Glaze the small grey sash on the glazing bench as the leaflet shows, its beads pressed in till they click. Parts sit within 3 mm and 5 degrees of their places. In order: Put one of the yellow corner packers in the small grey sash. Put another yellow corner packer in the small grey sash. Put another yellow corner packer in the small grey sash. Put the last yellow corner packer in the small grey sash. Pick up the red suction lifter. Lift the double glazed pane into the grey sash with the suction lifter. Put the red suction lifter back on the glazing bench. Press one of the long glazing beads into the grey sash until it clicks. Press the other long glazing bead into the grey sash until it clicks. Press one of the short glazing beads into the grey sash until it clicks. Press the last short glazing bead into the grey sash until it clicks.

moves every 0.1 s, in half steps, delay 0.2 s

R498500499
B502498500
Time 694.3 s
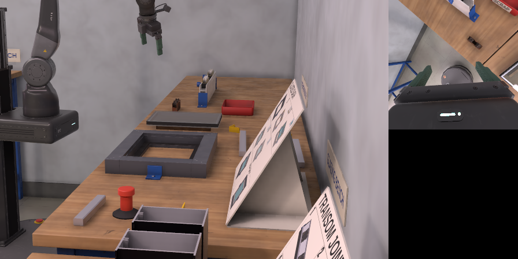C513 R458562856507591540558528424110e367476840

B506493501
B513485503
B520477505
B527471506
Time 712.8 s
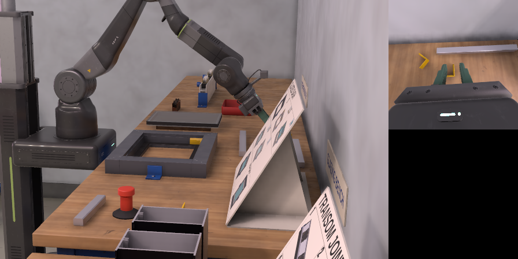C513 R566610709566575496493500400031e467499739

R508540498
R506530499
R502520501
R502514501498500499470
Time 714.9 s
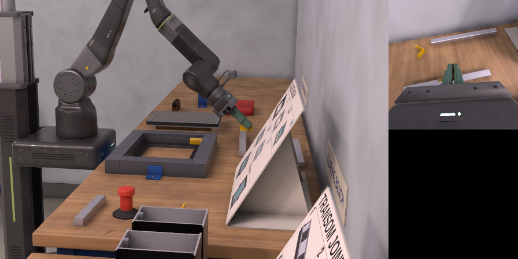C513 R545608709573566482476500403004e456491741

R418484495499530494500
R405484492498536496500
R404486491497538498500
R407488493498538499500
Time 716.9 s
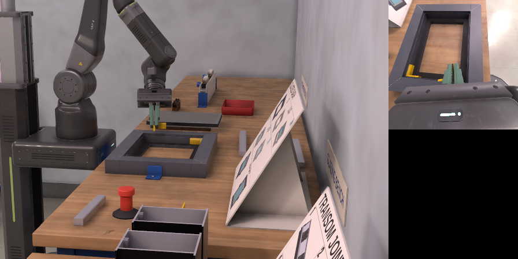C513 R469608704501574432400500500004e430479745

R487504501
hold
R499500502500500500500
hold
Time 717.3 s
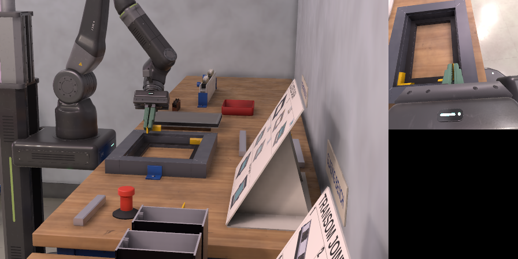C513 R465610704492575434401500513004e432480744

R500504500
R499516497
R499528497
R498534499
R499532502
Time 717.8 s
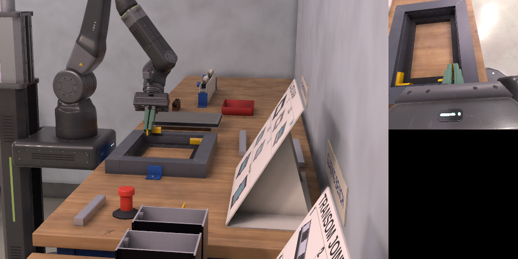C513 R465612704492575434401500513004e434480743

R501528503
R501520503500500500510
R500510504500500500506
hold
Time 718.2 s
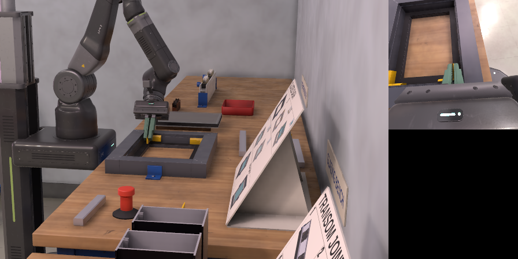C513 R465619704492575434401500513004e443484742

R499502502
R499500502
hold
hold
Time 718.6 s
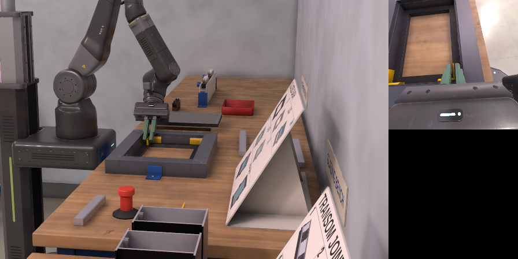C513 R465620704492575434401500513010e445485742

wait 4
R500500500
hold
hold
hold
R500486500
R500472500
R500466500
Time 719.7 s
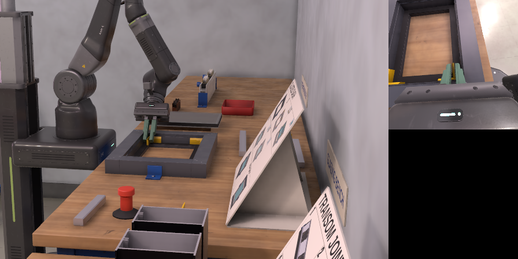C513 R465620704492575434401500513010e445485742

R503470499
R513484499
R522496495502500501500
R524508496
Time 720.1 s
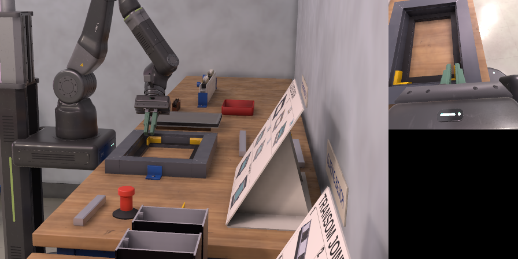C513 R466613704492575434401500513010e437482743

R520518498
R512526500
R502530501
R490522505
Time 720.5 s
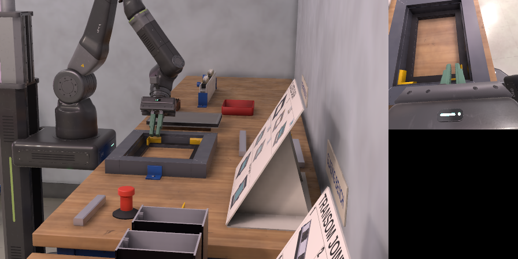C513 R471616704491575435401500513010e441483742

R483510508
R480504509
R481502507
R482500505
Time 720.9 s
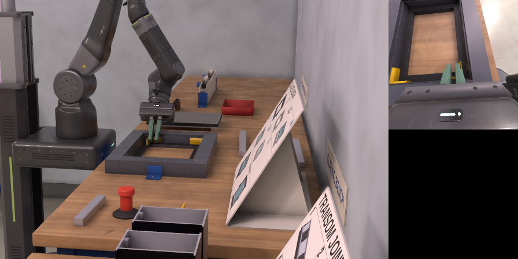C513 R469620705491575435401500513010e446486741

R483498504
hold
hold
hold
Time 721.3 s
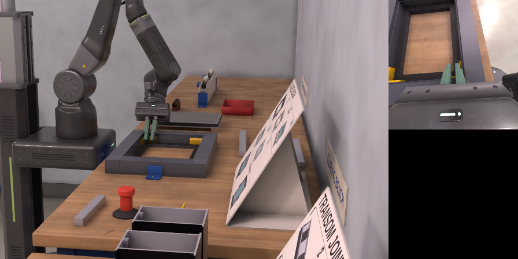C513 R465620706492575435401500513009e445485742

R504500498
R510496495
R510482495
R509464496
R519440503498496499500
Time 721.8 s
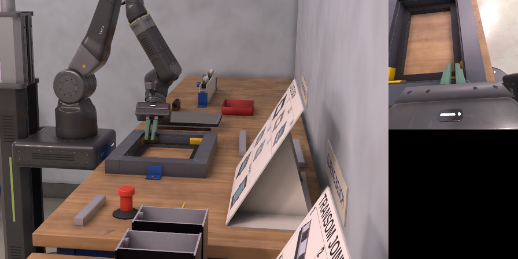C513 R467620705491575435401500513010e445485742

R536428511498492499521
R564440519500484500500
R591464524500476500500
R605478529499474502500
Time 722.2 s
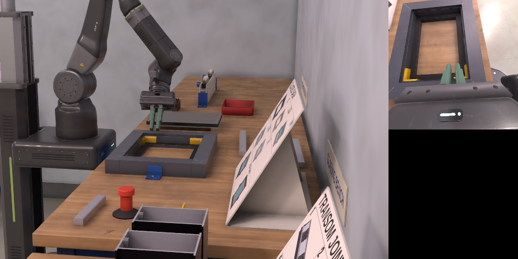C513 R473607706494575434400500509010e432480746

R607482530500474500500
R607486530500472500500
R607488530498472499500
R606492531498472499500
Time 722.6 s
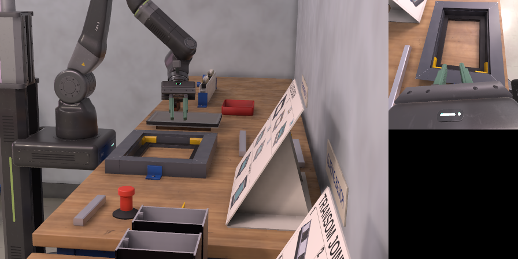C513 R492603712505575434400499492031e436481748

R606494531499472497500
R606498531501472498500
R607502530501472498500
R606504531498472499500
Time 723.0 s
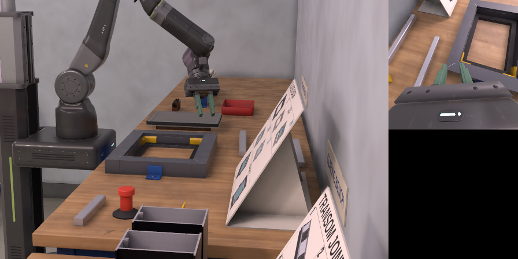C513 R515601718518574436404499472031e445484750

R606506531498472499500
R604510530501472498500
R603514532501472498500
R603516532499472497500
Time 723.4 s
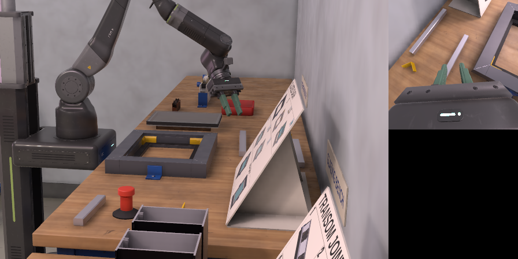C513 R538602725531574440412499453031e456490751

R603518532499472497500
R593520528501476498500
R579518524500478500500
R556514516500484500500
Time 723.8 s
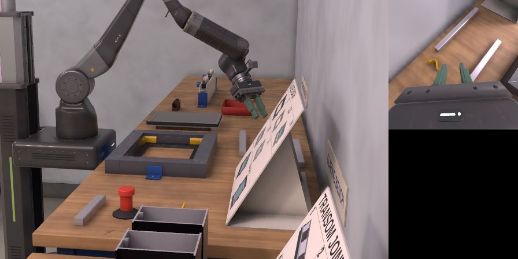C513 R561606732543574448423499436031e467498752

R531508510501490498500
R514502504
hold
hold
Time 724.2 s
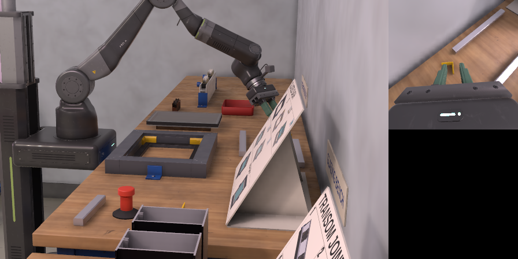C513 R574609737548574453431499428031e474505752

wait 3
R497498498
hold
hold
R497498501
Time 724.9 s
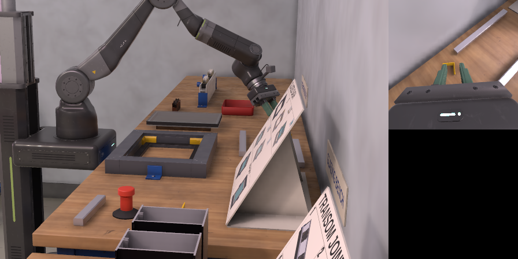C513 R574609736549574454431500427031e474505752

hold
R498500499
R501514498
R502530497
R503542495
R503544495499500497500
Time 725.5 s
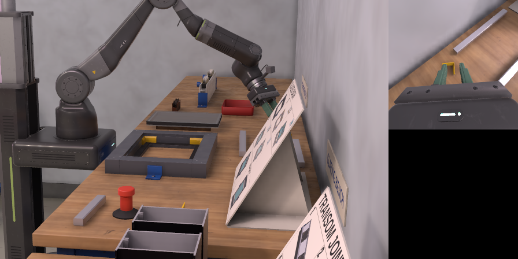C513 R574610736549574454431500427031e475505752

R503540495
R505530496
R503520495
R499512497500500500470
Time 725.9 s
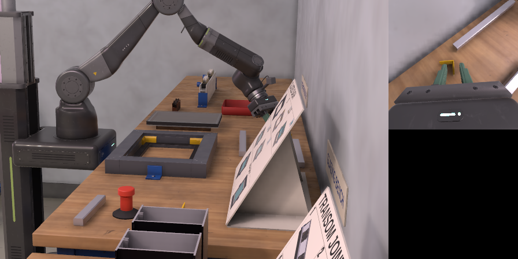C513 R576620735550573454431500427031e480510752

R498506499
hold
R500500500
hold
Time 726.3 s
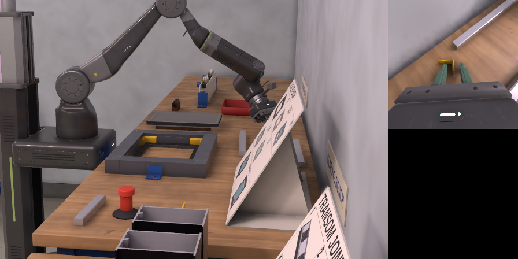C513 R576623735549573454431500427031e482512752

hold
hold
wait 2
R497476498
R490452494
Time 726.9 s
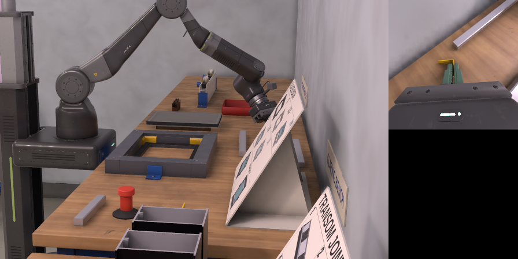C513 R576623735550573454431500427004e482513752

R469434478500506500500
R444434462500512500500
R423448446500518500500
R410466436500520500500
